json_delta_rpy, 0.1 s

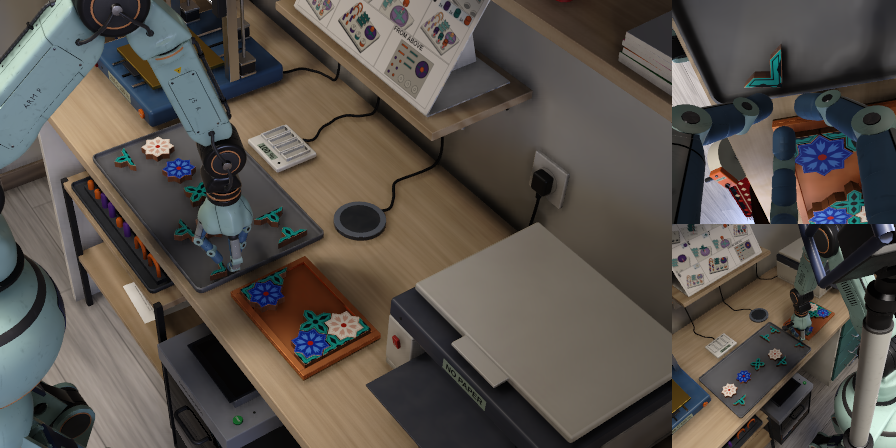R 372 -96 58, 0 -1 -100, 76 -66 0, 20, tips 0 -18 146, 15 9 146, -15 9 146. Base. Camera -239 -1265 1372, 43 59 -68, 82 -57 3

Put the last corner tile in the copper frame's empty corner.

{"arm": {"position": {"x": -1.7, "y": 4.1, "z": -4.1}, "rotation": {"roll": 0.1, "pitch": 0.1, "yaw": -3.5}}}
